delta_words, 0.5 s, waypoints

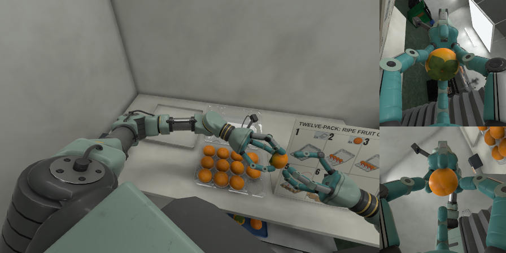R 295 414 240, -78 0 62, -55 46 -69, 59, tips 0 -38 139, 33 18 139, -33 19 140. L 261 415 267, 78 1 -62, 3 -100 3, 50, tips 0 32 146, 29 -17 147, -28 -16 147. Base. Head 39 46. Camera 625, 0 72 70, 100 0 0

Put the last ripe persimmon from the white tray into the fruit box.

R left 29 down 1 away 23 open 1t500500500i499500500m500500499 L up 1 close 14t500496499i494504498m506505498 B500500499 E500500
